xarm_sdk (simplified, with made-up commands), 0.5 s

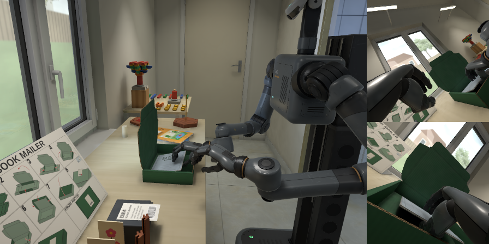R 540 0 746, 59 -11 -80, 78 -17 60, 27, tips 17 22 123, 25 66 125, 6 66 124, -14 66 121. L 441 268 868, 65 -40 -64, -54 34 -77, 20, tips 17 -29 123, 25 -65 125, 6 -65 124, -14 -65 121. Base. Camera 467 1025 1242, 5 -96 -29, -100 -6 1
right.set_servo_cartesian([539.9, 0.4, 746.3, 142.9, -0.8, 78.4])
right.set_gripper_position(240)
right.move_thumb(16.9, 22.3, 123.4)
right.move_index(25.2, 65.9, 124.7)
right.move_middle(5.6, 65.9, 124.5)
right.move_ring(-14.3, 65.7, 120.5)
left.set_servo_cartesian([440.9, 267.7, 868.0, -130.0, 0.4, -122.0])
left.set_gripper_position(178)
left.move_thumb(17.0, -28.6, 123.4)
left.move_index(25.2, -65.1, 124.5)
left.move_middle(5.6, -65.2, 124.4)
left.move_ring(-14.2, -65.1, 120.7)
base.move(0.0, 0.0, 0.0)

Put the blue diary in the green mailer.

right.set_servo_cartesian([514.6, 1.2, 771.0, 144.5, -0.9, 78.4])
right.set_gripper_position(192)
right.move_thumb(16.5, 27.4, 123.4)
right.move_index(25.5, 65.2, 124.7)
right.move_middle(5.6, 66.1, 124.3)
right.move_ring(-14.6, 66.1, 120.6)
left.set_servo_cartesian([440.7, 267.4, 868.4, -130.0, 0.4, -121.9])
left.set_gripper_position(181)
left.move_thumb(16.9, -28.7, 123.4)
left.move_index(25.3, -65.2, 125.1)
left.move_middle(5.6, -65.3, 124.4)
left.move_ring(-14.3, -65.0, 120.7)
